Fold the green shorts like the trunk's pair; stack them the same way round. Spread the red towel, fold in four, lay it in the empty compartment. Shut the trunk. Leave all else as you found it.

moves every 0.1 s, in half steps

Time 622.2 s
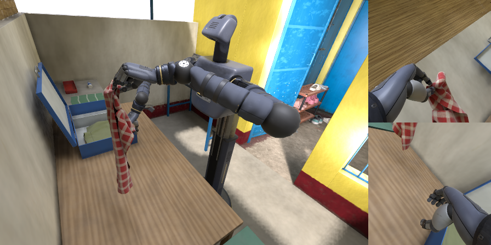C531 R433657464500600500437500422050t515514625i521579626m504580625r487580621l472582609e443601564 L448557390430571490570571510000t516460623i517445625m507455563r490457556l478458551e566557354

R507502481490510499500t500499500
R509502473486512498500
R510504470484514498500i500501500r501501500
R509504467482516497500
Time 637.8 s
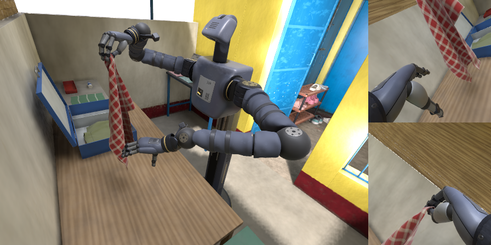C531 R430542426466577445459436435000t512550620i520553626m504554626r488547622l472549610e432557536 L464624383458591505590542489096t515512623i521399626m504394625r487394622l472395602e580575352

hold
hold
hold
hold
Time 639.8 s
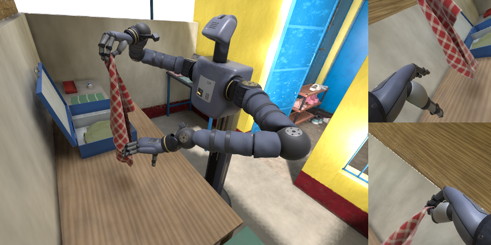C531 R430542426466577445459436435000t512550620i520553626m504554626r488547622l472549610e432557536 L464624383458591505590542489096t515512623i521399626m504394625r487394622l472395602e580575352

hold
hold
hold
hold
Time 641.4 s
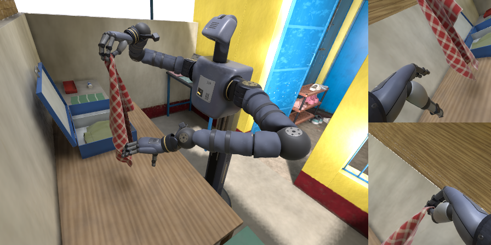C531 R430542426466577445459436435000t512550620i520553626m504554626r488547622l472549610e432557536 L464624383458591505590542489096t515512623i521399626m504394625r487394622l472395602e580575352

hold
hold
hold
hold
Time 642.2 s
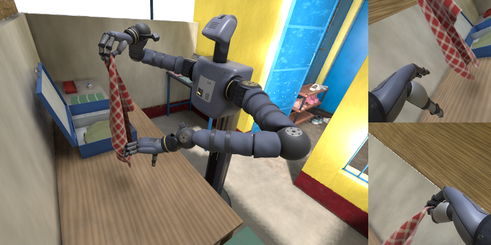C531 R430542426466577445459436435000t512550620i520553626m504554626r488547622l472549610e432557536 L464624383458591505590542489096t515512623i521399626m504394625r487394622l472395602e580575352

hold
hold
hold
hold
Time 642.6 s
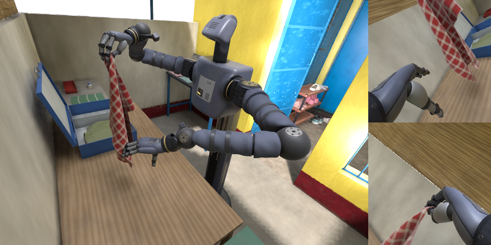C531 R430542426466577445459436435000t512550620i520553626m504554626r488547622l472549610e432557536 L464624383458591505590542489096t515512623i521399626m504394625r487394622l472395602e580575352

hold
hold
hold
hold
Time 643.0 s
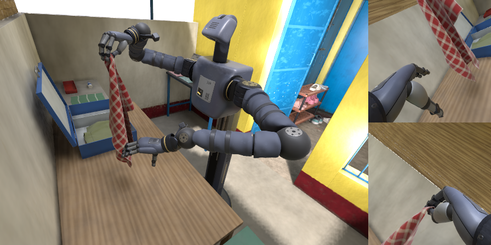C531 R430542426466577445459436435000t512550620i520553626m504554626r488547622l472549610e432557536 L464624383458591505590542489096t515512623i521399626m504394625r487394622l472395602e580575352

hold
hold
hold
hold
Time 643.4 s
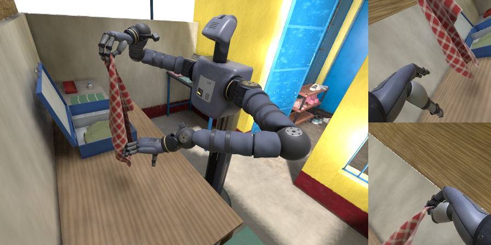C531 R430542426466577445459436435000t512550620i520553626m504554626r488547622l472549610e432557536 L464624383458591505590542489096t515512623i521399626m504394625r487394622l472395602e580575352

hold
L503508503512492503500i500497499m500501500r501502500l500502501
L508516508521484506500t500494502i501500500m500503501r501506500l501504503
L511522513525482507500t500497501m500504500r500502500l500502501
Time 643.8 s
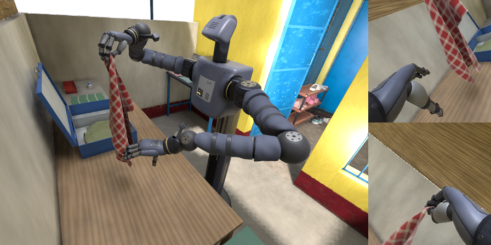C531 R430542426466577445459436435000t512550620i520553626m504554626r488547622l472549610e432557536 L465626385455589511589545500096t515510624i521400626m504395625r488398622l472398603e582579353

L510522515525484509500t500496501i500502500m500505500r500504500l500502501
L510526517525484509500t500495500i500500499m500505500r500504500l500503502
L507528520525482507500i500503499m500505500l500504502
L506528524525482507500t499495500i500502498m500505500r500504500
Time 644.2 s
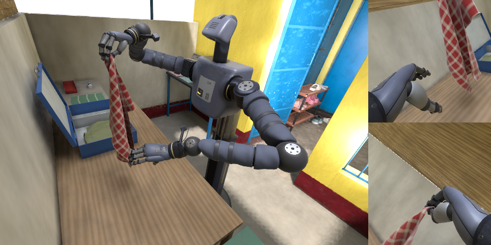C531 R431542426466577445459436435000t512550620i520553626m504554626r488547622l472549610e432557536 L466631388449584520586548518087t516504624i521404627m504401625r488401622l472403606e586589355

L506528524525482509500t499495500i500504498m500505500r500504500l500503501
L506530526525482509500t500495500i500500499m500505500r500504500l500503501
L503530528525484507500t500495500i500504500m500505500r500504500
L501530527525484507500t500495500i500505500m500505500r500504500l500504502
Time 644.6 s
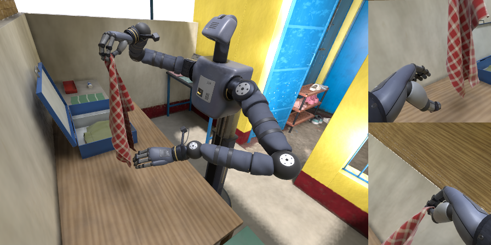C531 R431542426466577445459436435000t512550620i520553626m504554626r488547622l472549610e432557536 L467638395441575529579547540074t515498624i521409625m504408625r488407622l472407608e588602359

L499528527525482507500t500495500m500505500r500504500l500506502
L497526528525482507500t500495500i500505500m500505500r500504500
L495526528525482509500t500496500i500505500m500505500r500504500l500505500e500558533
L492526529525482509500t500496500i500505500m500505500r500504500
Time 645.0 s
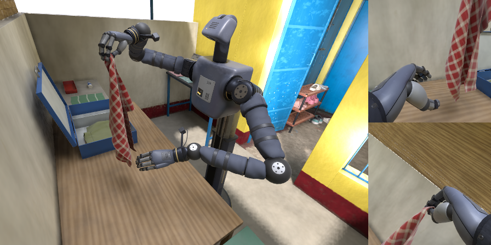C531 R430542426466577445459436435000t512550620i520553626m504554626r488547622l472549610e432557536 L466643401432566534570542558062t515492624i521416625m504414625r488412622l472414609e589615366

L487524534523484506500t500496500i500502500m500501500r500507500l500503500
L484524539523484506500t501485499i500507500m500504500
L480524544523484506500t500496500i500504500m500505500r500505500l500503500
L478524546523484506500t500498500r500503500
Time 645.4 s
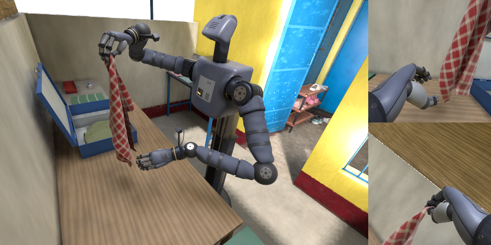C531 R430542425466577445459436435000t512550620i520553626m504554626r488547622l472549610e432557536 L462648410425556536560533573048t515483624i521421625m504419625r488419622l472418609e586629376

L478522546523484508500t500498500i500502500m500501500r500504500l500503500
L478520544523484508500t500499500m500503500e482556568
L481518541523484506500t500496500i500503500m500502500r500504500l500504500e483548564
L483514533523484506500t500499500m500503500l500503500e488542563
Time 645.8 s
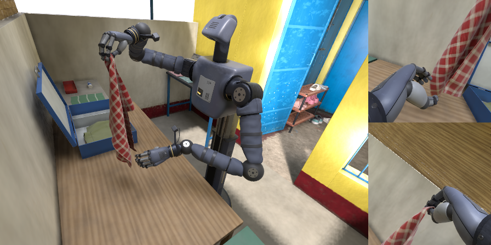C531 R430542426466577445459436435000t512550620i520553626m504554626r488547622l472549610e432557536 L457652419418545536549522585044t515482624i521424625m504422625r488423622l472421609e583641390

L487512526521484506500t500495500i500503500e491534560
L494508515514490504500t500488498i500507499m500503499
Lt500501500i501500500m500502500
Li500498500
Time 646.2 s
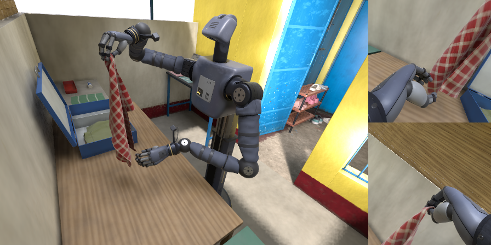C531 R430542426466577445459436435000t512550620i520553626m504554626r488547622l472549610e432557536 L456653421415541534543516589036t515477624i521427625m504425625r488424622l472422609e582646399

hold
hold
hold
hold
hold
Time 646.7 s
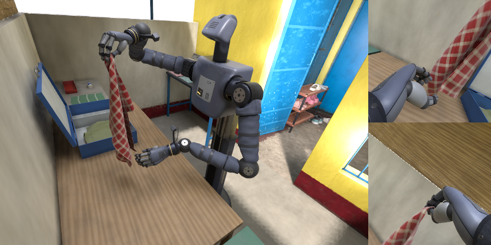C531 R430542426466577445459436435000t512550620i520553626m504554626r488547622l472549610e432557536 L456653421415541534543516589041t515481624i521425625m504425625r488424622l472422609e582646399

hold
hold
hold
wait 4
L490498508i500501500r500501500
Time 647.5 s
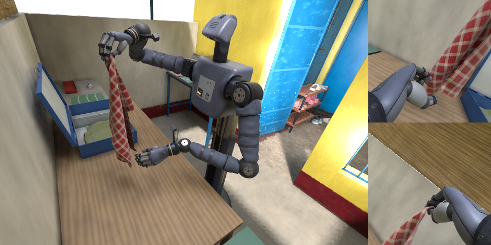C531 R430542426466577445459436435000t512550620i520553626m504554626r488547622l472549610e432557536 L455653421415541534543516589041t515481624i521425625m504425625r488424622l472422609e582646399

L481496516t500499500i501500500r500502500l500501500
L474494522t500495500i500502500m500501500
L473496524t500498500m500502500l500502500
L474496522t500496500i500502500
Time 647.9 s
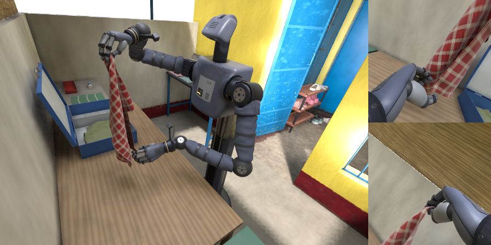C531 R430542426466577445459436435000t512550620i520553626m504554626r488547622l472549610e432557536 L450652426415541534543516589037t515478624i521427625m504426625r488426622l472424609e576648402

L476496521t499500500m500502500r500501500l500502500
L481496516t500496500i500501500m500501500r500504500l500505500e475504508
L487498511t500497500i500503500m500504500r500505500e481502503
L492500506i500504500m500505500
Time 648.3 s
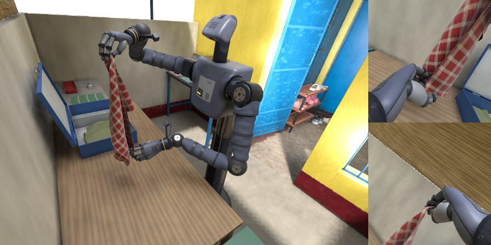C531 R430542426466577445459436435000t512550620i520553626m504554626r488547622l472549610e432557536 L446652429415541534543516589031t515475624i521429625m504429625r488430622l472429609e571649404

L495500505t500498500i500501500m500501500r500504500l501503500
L497498503t501487497i500506499m500502499r500504500l501504500
L498498501t500496500i500504500m500505500r500505500l500505500
Lt499498500m500504500
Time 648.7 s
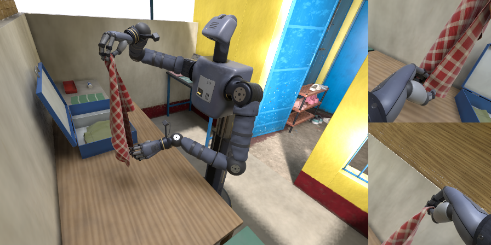C531 R430542426466577445459436435000t512550620i520553626m504554626r488547622l472549610e432557536 L445652430415541534543516589019t516468623i521434625m504434625r488435622l472433609e570649405

Li500503501m500504501
Lt500494499i500503500m500501500r499503500l500503500
L500500500t500499500m500503500r499504500l500504500
Lt500498501i500505500m500505500
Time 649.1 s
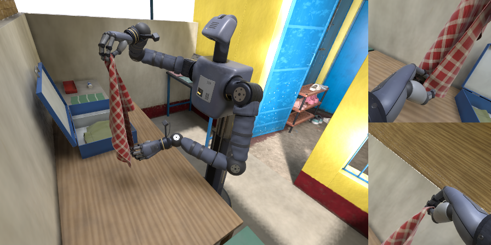C531 R430542426466577445459436435000t512550620i520553626m504554626r488547622l472549610e432557536 L445652430415541534543516589015t515467624i521437625m504437625r487439622l472437609e570649405

Lt500502501i500501500m500501500r500503500l501503500
Lt501488497i500507498m500503499r500504500l501503500
Lt500498500i500502500m500502500r500501500l500501500
Lt501493498i500504499m500503499l500499500
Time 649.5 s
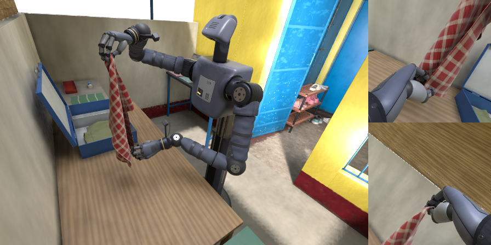C531 R430542426466577445459436435000t512550620i520553626m504554626r488547622l472549610e432557536 L445652430415541534543516589005t515462623i521442625m504441625r487442622l472440609e570649405

Lt501492497i499505499m500504499r500503500l500504500
Lt500501500i499500500m500501500
L499500502t500492497i500504498m500502499
Lt502481492i500510496m500505498r500502499
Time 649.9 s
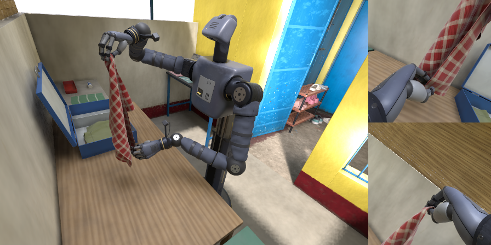C531 R430542426466577445459436435000t512550620i520553626m504554626r488547622l472549610e432557536 L445652430415541534543516589000t516457622i521444624m504443624r487445622l472444609e570649405

L500500500t503476488i500513494m500506497
Li499513495
Lm501505498r500501500l500501500
Lt503480490i499514495
Ll500502500
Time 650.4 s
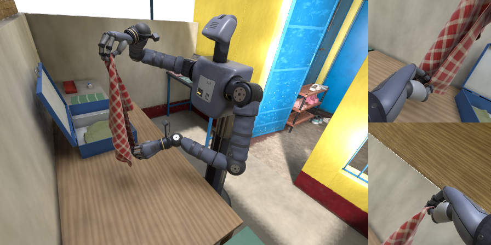C531 R430542426466577445459436435000t512550620i520553626m504554626r488547622l472549610e432557536 L445652430415541534543516589000t516454621i522445624m504445624r487447621l472445609e570649405

Lt503479489i499515494m500506498r500501500
hold
Lr500502500l500501500
Lt502479489i497515494m501506498
hold
Lt503478489
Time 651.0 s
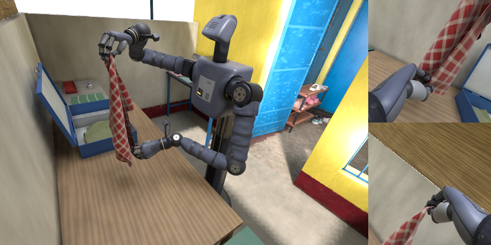C531 R430542426466577445459436435000t512550620i520553626m504554626r488547622l472549610e432557536 L445652430415541534543516589000t516454621i521445625m504447624r487449621l472446609e570649405

Li499516493m500506497l500501500
hold
Lt504478488i500517493r500501500
hold
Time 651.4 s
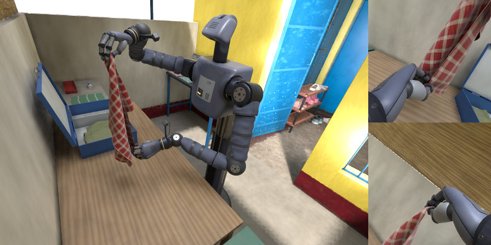C531 R430542426466577445459436435000t512550620i520553626m504554626r488547622l472549610e432557536 L445652430415541534543516589000t516453621i521444625m503447624r487449621l472447609e570649405

hold
Lt503477488
hold
Ll500501500
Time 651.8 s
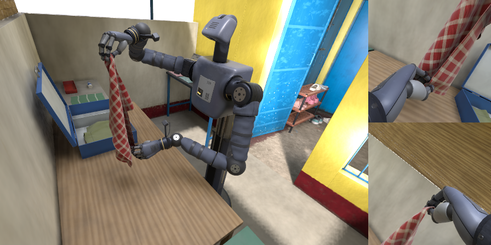C531 R430542426466577445459436435000t512550620i520553626m504554626r488547622l472549610e432557536 L445652430415541534543516589000t516453622i522445625m504447624r487450621l472448609e570649405

R499500504 L506492493496500499500m501507497
R495500511500502500500 L515480483489502495500
R492500514 L524470473483504493500
R492502516502504499500 L528464466480504491500
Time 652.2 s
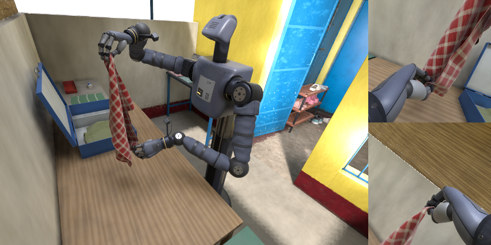C531 R429542428465577446458436436000t512550620i520553626m504554626r488547622l472549610e432558538 L449647425418547532546522586000t516453622i522445625m504447624r487450621l472448609e571647400

R491504518502504499500 L527460460480502491500e509468440
R489504520502504501500 L528458458481502493500e510464439
R486508521502504501500 L530458456481504493500
R484508523501504498500 L531456452482504491500
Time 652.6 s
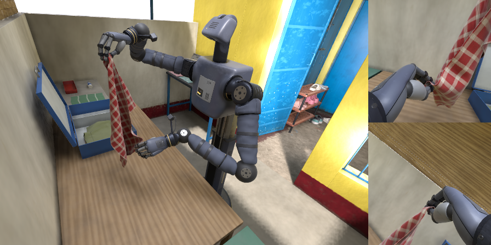C531 R426543432464578448456437436000t512550620i520554626m504554626r488547622l472549610e432558541 L455639416421556526549531581000t516453622i522445625m504447624r487450621l472448609e574640387

R484508523501504498500 L530454450482502491500
R484508521502504501500 L530454450482502491500
R485510519502504501500 L528454449482504491500e519444443
R485510517502504501500 L528456449481504493500r500501500e521440445
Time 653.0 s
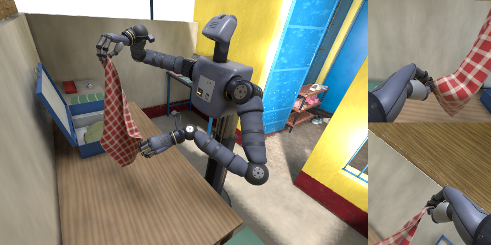C531 R423545437463578450454437437000t512550620i520554626m504554626r488547622l472549610e433560546 L462629404426564519553539575000t516453621i522444625m504447624r487450621l472448609e578629375

R483510516502504499500 L525460451481504493500e523442452
R484512514501504498500 L525464453482502491500e523442459
R485512510500504500500 L522466454482502491500e524444465
R486514507502504501500 L519468458482504491500
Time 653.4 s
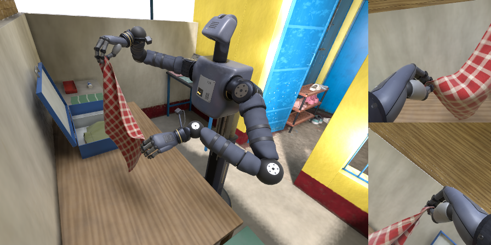C531 R419548440462578451452438438000t512550620i520554626m504554626r488547622l472549610e433562549 L467621394431571511557546568000t516453621i522444625m504447624r487451621l472448609e583616366

R486516505502504499500 L515472458481504493500
R484520500501506498500 L511478457485502494500i497518493
R482526497500506500500 L505480456487502495500
R478534496502504501500 L498478454487502495500
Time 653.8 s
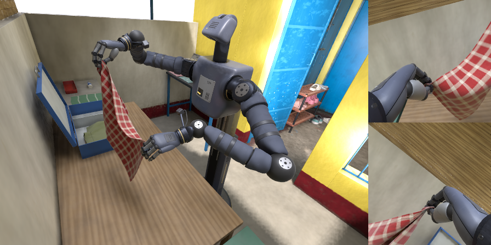C531 R415553440460579453449439439000t512550620i520554626m504554626r488547622l472549610e433564549 L469617384434575504561550561000t514453621i518444626m504448624r487451621l472448609e587607361

R472542495502504499500 L490478452487502495500t504477488i501519492
R469548494501506498500 L485480448489502495500
R467552491500506500500 L481480447489502495500
R465556491502504501500 L477482446487502495500
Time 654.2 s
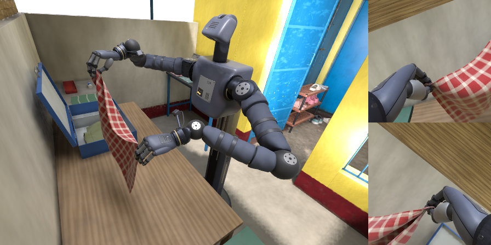C531 R408564438459580455447440441000t512550620i520554626m504554626r488547622l472549610e432569549 L466612372437578498564553556000t514453622i517444626m504448624r487451621l472448609e587601359

R466560489501504498500e498522499 L475482446487502495500
R464564488501506498500 L471482447487502495500
R461566490 L469482446487502495500e475484491
R462566488500504500500 L466484448489502495500e475484491
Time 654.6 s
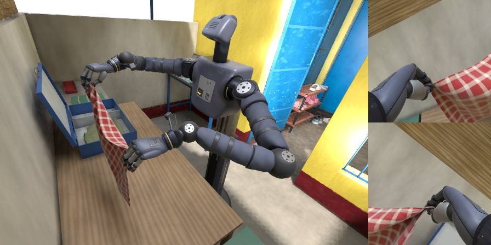C531 R400578436459580457444441442000t512550620i520554626m504554626r488547622l472549610e432575549 L459609360441580492567555549000t514453622i517444626m504448624r487451621l472448609e583598357

R464564488500506500500 L466486448489502495500e470488494
R466564489502506499500 L465486452487502495500e470492494
R466560489 L465486454486502496500
R466558489500504500500 L466490456487502495500
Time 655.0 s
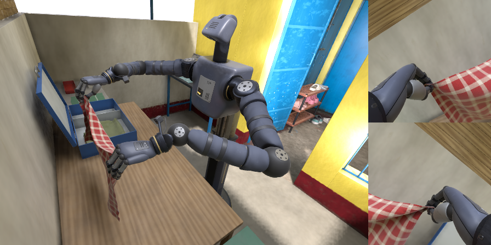C531 R392592433458581459442442443000t513550620i520554626m504554626r488547622l472549610e432581547 L452606349444581485570556543000t514453622i517444626m504448624r487451621l472448609e576596356

R470554490500506500500 L468492463487502495500
R473548491502506501500 L471492468487502495500
R477540492502506499500 L474494473487502495500
R482536491 L479494478488502497500
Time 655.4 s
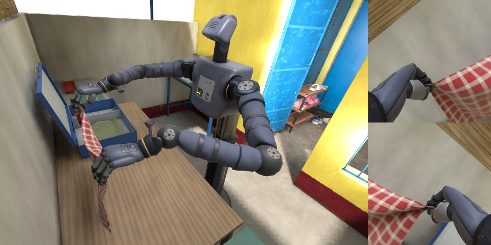C531 R387602431457582462439443445000t513550620i520554626m504554626r488547622l472549610e433587543 L445605342447582478574557537000t514453622i517444626m504448624r487451621l472448609e569594355

R487524495500504500500 L486496484490500497500
hold
L500500500498500499500
hold
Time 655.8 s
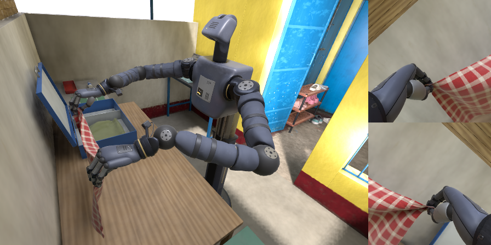C531 R385604431457582462438442446000t513550620i520554626m504554626r488547622l472549610e433589542 L444604341448582476574558535000t514453622i517444626m504448624r487451621l472448609e567594355

hold
R500500500
hold
hold
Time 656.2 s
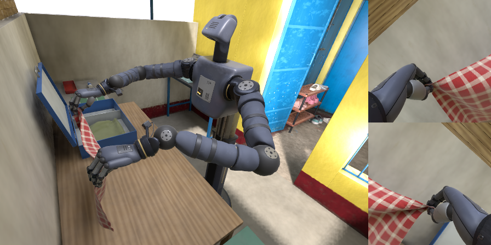C531 R385604430457582462438442446000t513550620i520554626m504554626r488547622l472549610e433589542 L444604341448582476574558535000t514453622i517444626m504448624r487451621l472448609e567594355

hold
hold
hold
hold
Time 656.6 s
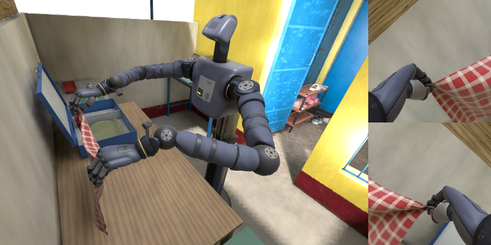C531 R385604431457582462438442446000t513550620i520554626m504554626r488547622l472549610e433589542 L444604341448582476574558535000t514453622i517444626m504448624r487451621l472448609e567594355

hold
hold
hold
hold
